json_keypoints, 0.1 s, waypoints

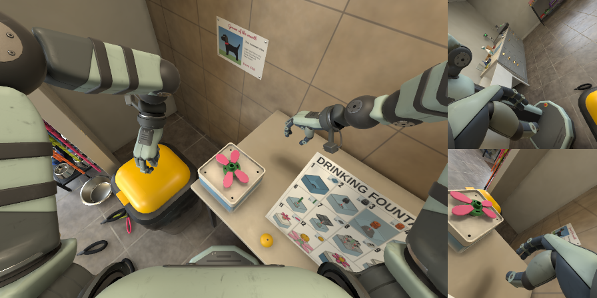R 471 -219 226, 0 1 -100, 73 69 1, 34, tips 12 16 105, 20 62 105, 5 62 105, -8 34 55. L 388 199 230, 1 0 -100, 96 -28 1, 34, tips 12 -16 105, 20 -63 105, 6 -63 105, -9 -34 55. Base. Head 0 57. Camera 125 -1 701, 54 0 -84, 0 -100 0
{"right": {"points": [470.4, -220.7, 345.9, 451.4, -237.8, 225.6, 490.3, -200.9, 226.2], "thumb": [12.5, 16.0, 104.5], "index": [20.0, 62.3, 105.5], "middle": [5.1, 62.3, 105.3], "ring": [-8.0, 34.2, 55.2]}, "left": {"points": [387.3, 198.6, 350.2, 414.0, 191.3, 230.3, 362.0, 206.2, 230.0], "thumb": [12.5, -15.9, 104.6], "index": [20.0, -62.6, 105.4], "middle": [5.6, -62.5, 104.9], "ring": [-8.7, -33.7, 55.2]}, "base": [0.0, 0.0, 0.000], "head": [0.000, 0.998]}

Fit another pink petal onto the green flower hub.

{"right": {"points": [473.6, -259.2, 340.8, 450.5, -272.4, 220.6, 497.7, -244.9, 221.0], "thumb": [12.6, 16.1, 104.6], "index": [20.0, 62.2, 105.5], "middle": [5.0, 62.0, 105.2], "ring": [-8.0, 34.2, 55.3]}, "left": {"points": [387.6, 198.9, 350.2, 414.6, 191.4, 230.4, 362.1, 206.5, 230.0], "thumb": [12.4, -16.0, 104.6], "index": [20.0, -62.7, 105.4], "middle": [5.6, -61.9, 104.9], "ring": [-8.7, -33.7, 55.3]}, "base": [-0.3, 0.3, 0.001], "head": [-0.003, 0.997]}
